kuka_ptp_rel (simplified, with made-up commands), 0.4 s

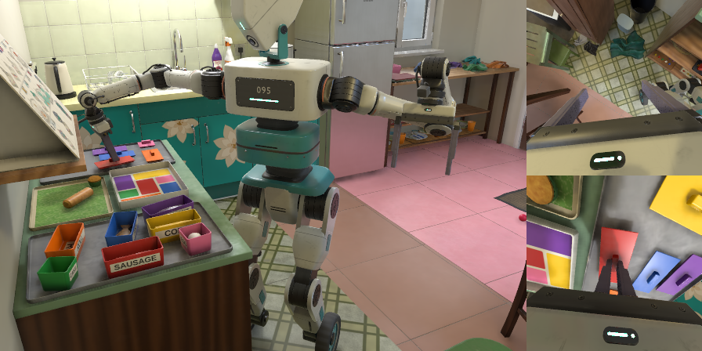R joints 92 111 -103 77 -89 94 -4, 131 -688 47, -22 13 -97, -51 -86 0, 13. L joints 127 122 -85 129 -84 116 -172, 225 499 220, 26 0 -97, 0 -100 0, 128. Torso joints 336. Base. Camera 1418 600 675, -83 -40 -39, -42 91 -2

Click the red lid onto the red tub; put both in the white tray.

R: PTP_REL {A1 -2.52, A2 0.75, A3 11.42, A4 17.88, A5 -2.04, A6 8.89, A7 -1.60}
R: GRIP(0.0)
L: PTP_REL {A1 -0.06, A2 0.18, A3 -0.32, A4 0.17, A5 -0.23, A6 -0.29, A7 -0.06}
SET_torso({t1 1.9})
